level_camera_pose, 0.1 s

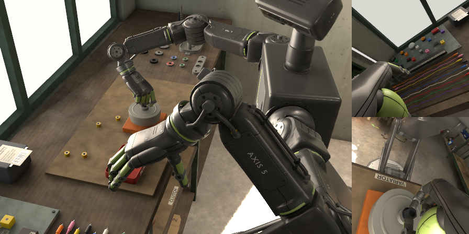R -109 867 1250, 0 100 -1, 78 -1 -62, 7, tips 18 32 106, 18 62 108, 7 45 62, -10 43 56, -22 42 51. L -38 519 519, 0 100 0, 99 0 -12, 96, tips 15 12 123, 21 -106 124, 4 -106 125, -13 -107 122, -28 -104 102. Base. Camera 976, 1 59 81, 100 -1 0
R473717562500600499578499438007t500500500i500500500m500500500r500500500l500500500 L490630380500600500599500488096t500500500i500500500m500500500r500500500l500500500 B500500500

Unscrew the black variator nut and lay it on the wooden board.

R473717562500600501599500483000t500509496i502491495
